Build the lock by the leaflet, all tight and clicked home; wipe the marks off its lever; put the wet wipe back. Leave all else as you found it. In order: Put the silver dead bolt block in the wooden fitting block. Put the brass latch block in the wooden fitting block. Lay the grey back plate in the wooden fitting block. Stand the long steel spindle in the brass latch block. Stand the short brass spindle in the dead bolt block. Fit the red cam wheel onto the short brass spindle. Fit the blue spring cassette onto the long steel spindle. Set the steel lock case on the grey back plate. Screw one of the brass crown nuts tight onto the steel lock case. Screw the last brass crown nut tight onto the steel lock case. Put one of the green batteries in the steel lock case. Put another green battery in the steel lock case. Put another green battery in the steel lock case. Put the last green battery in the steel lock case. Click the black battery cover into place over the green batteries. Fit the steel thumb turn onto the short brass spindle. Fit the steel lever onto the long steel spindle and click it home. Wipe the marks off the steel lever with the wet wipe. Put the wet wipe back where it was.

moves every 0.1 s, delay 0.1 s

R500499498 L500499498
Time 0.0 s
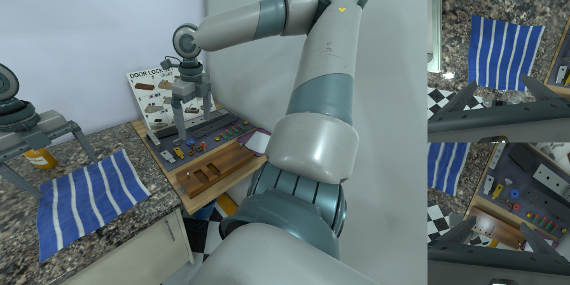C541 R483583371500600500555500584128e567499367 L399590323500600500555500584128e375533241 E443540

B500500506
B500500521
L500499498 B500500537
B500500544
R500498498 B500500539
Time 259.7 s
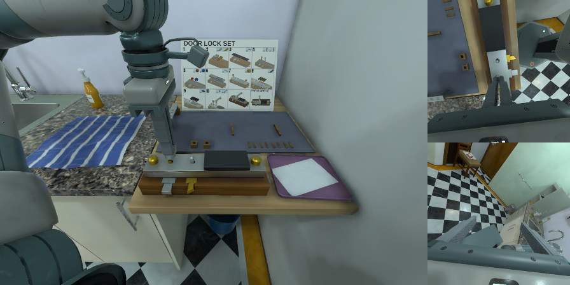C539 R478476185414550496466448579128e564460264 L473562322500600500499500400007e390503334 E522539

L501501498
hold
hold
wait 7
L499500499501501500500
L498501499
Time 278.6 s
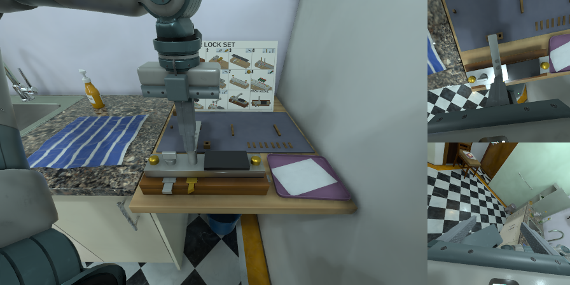C539 R478476185414551496466448578128e564460266 L486558323500600500600500494000e402489332 E522539

hold
L500519502
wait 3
L501507502
L501512502
L501507502
L501501502
L501497502
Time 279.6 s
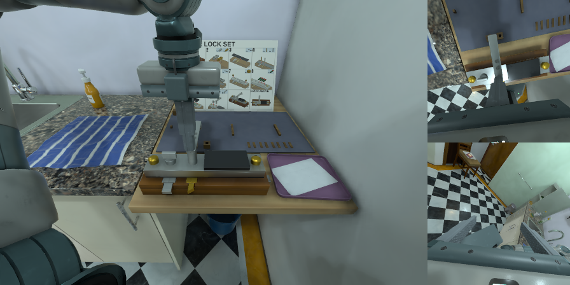C539 R478476185414551496466448579128e564460265 L486558322500600500600500494000e402488332 E522539

L501494502
L500493500
L502493498500501500500
L509495498500505500500
L521496499500512500540
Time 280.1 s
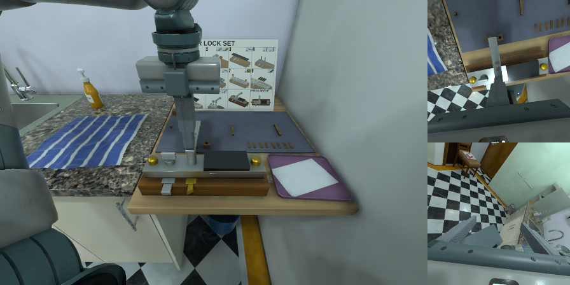C539 R478476185414551496466448579128e564460264 L486556322500600499600500494000e402488331 E522539

L539498501500522500540
L556499501500531500535e557493520
L568500501500538500500e570495523
L575500501500542500500e577500522
L577501501500544499500e579507522
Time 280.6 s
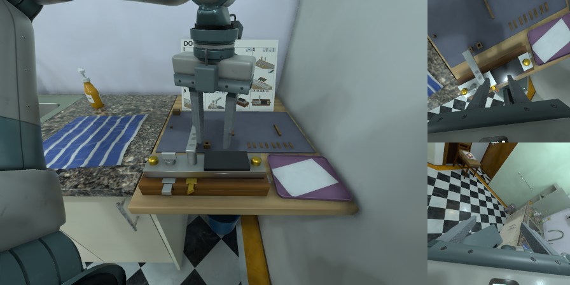C539 R478476185414550496466448579128e564460264 L505556323499600499590500457050e426486339 E522539

L577504501500545499500e579513520
L577512502500545499500e579520518
L577522502500545499500e579527516
L577534502500544499500e578534514
L575541502500543498500e575539512
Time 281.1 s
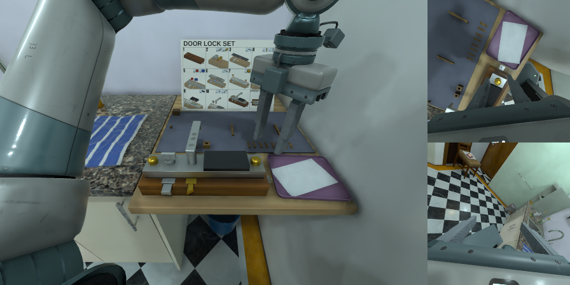C539 R478476185414551496466448579128e564460264 L540561324498600499540499408050e459494346 E522539

L565544501501537498500
L552542501501530498500
L533533501501520499500
L518523501501511499500
L506512500
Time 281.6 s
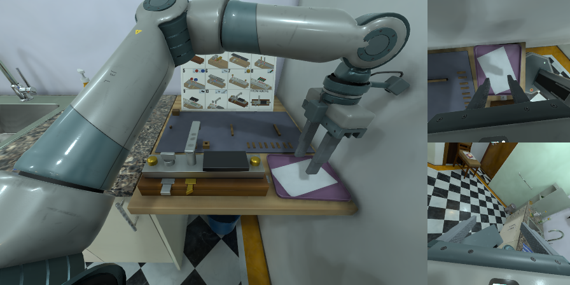C539 R478476184414550496466448579128e563460264 L560577325499600499500499400050e480507348 E522539

hold
L500501499500500499500
hold
hold
hold
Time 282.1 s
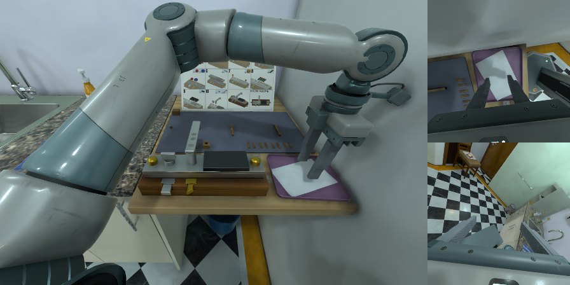C539 R478476185414550496466448579128e564460264 L561579325500600499499499400050e480508349 E522539

L499500500
L497500500
hold
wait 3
L500502499
L499506500
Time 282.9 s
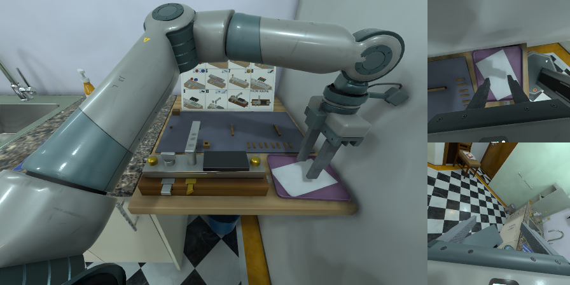C539 R478476185414550496466448579128e564460264 L561579325500600499499499400050e479508349 E522539

L499513499
L499518499
L499518499
L500513499e503505501
L500507499
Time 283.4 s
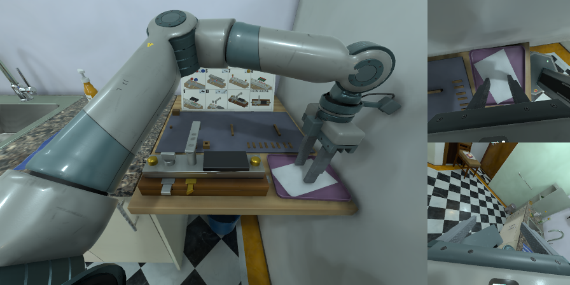C539 R478476185414550496466448579128e564460264 L561585325500600499499499400050e480512350 E522539

L500502499500500500460
L499502499500500500490
L499502500500500500490
L499502500500500500490
L499502500500500500490
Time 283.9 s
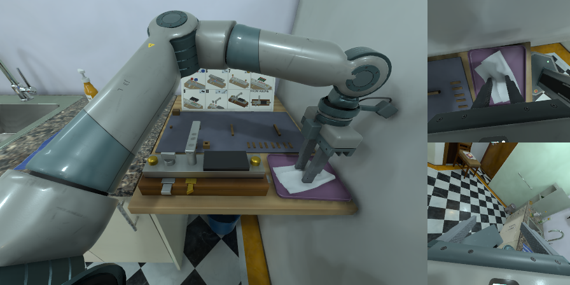C539 R478476185414550496466448579128e564460264 L561586325500600499500499400024e480511350 E522539

L500502499500500500494
L500502499500500500493
L500502499500500500493
L499502500500500500495
hold
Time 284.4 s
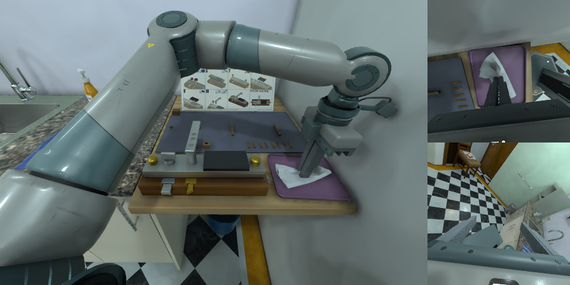C539 R478476185414550496466448579128e564460264 L561586325500600499500499400003e480511350 E522539

hold
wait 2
L499499499
L499493499
L498479500
L496464500
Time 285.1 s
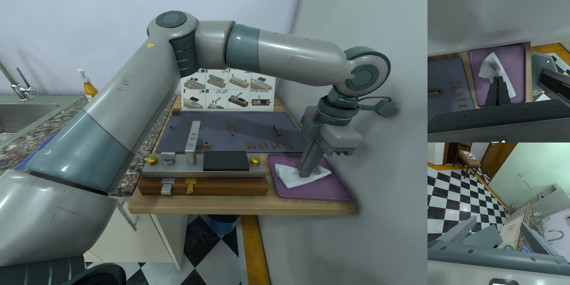C539 R478476185414550496466448579128e564460264 L561585325500600499500499400002e480510350 E522539

L485451501
L471444503e471472495
L453441507e453470497
L438441509
L428448511
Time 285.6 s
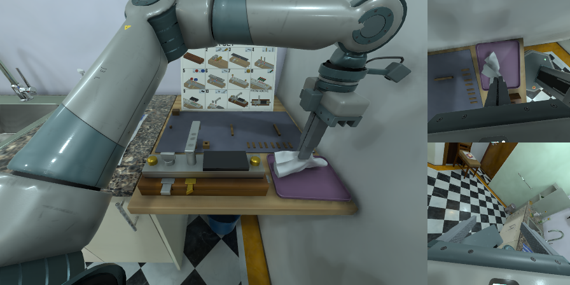C539 R478476184414550496466448579128e563460264 L548562328501600500500500400002e465499348 E522539

L424457511500500501500
L422472511e427495501
L422485511e426502500
L422494511e425509499
L423498511e426515497
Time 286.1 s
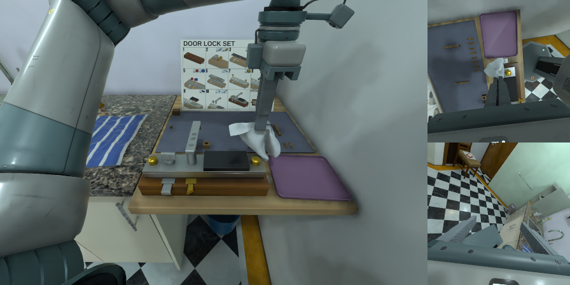C539 R478476185414550496466448579128e564460264 L519550332501600500500500400002e434497348 E522539

L425499511500500501500e428518494
L430500510e433519491
L443500508
L458501505
L476504503
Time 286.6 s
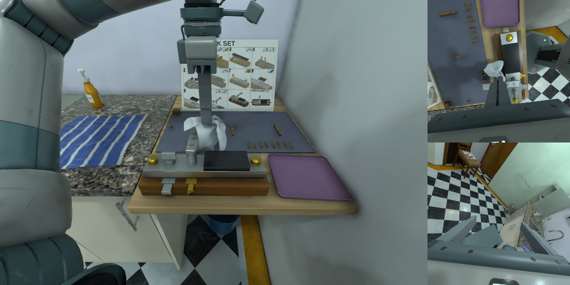C539 R478476185414551496466448579128e564460264 L491550337501600500500500400002e408504345 E522539

L489509501
L497514500
L500517499
L500513498
L500508498
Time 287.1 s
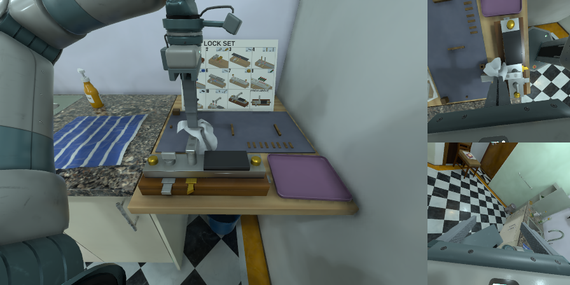C539 R478476185414550496466448579128e564460264 L486555337500600500499500400002e405508346 E522539

hold
hold
L501499499
L501499499
hold
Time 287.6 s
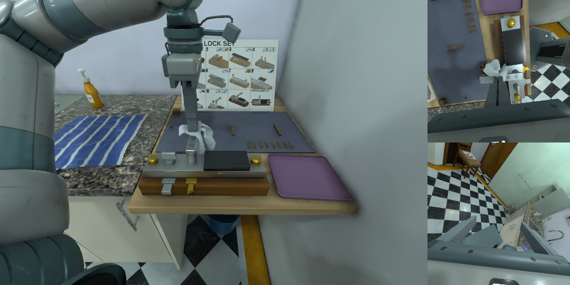C539 R478476185414550496466448579128e564460264 L486556338500600500500500400002e405508346 E522539

hold
hold
hold
L502499498
hold
hold
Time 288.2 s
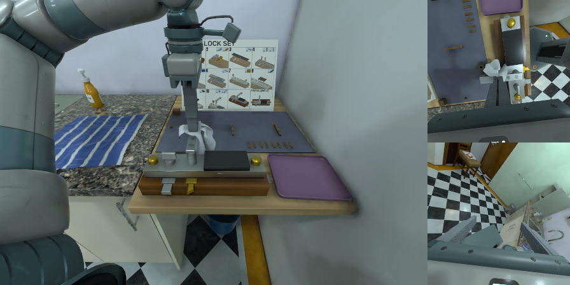C539 R478476185414550496466448579128e564460264 L487556337500600500500500400002e405508346 E522539

L501499498
hold
hold
hold
hold
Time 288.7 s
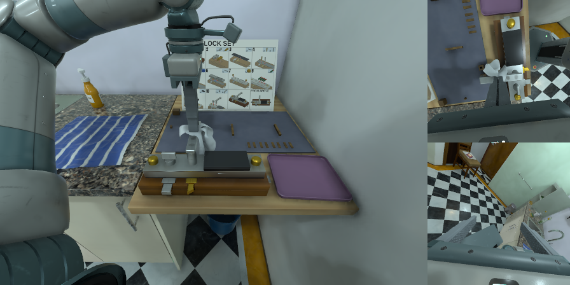C539 R478476185414550496466448579128e564460264 L487556337500600500500500400002e405508346 E522539

L500500499
L500501497
L500502493
L500502486
L500502477
L500502469
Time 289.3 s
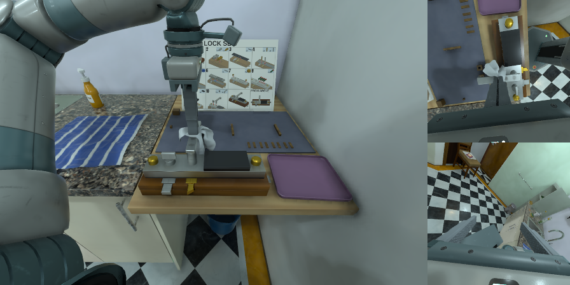C539 R478476185414550496466448579128e564460264 L486557334500600500500500400002e405508346 E522539

L499503465
L499503467
L499503475
L500502486
L500502500
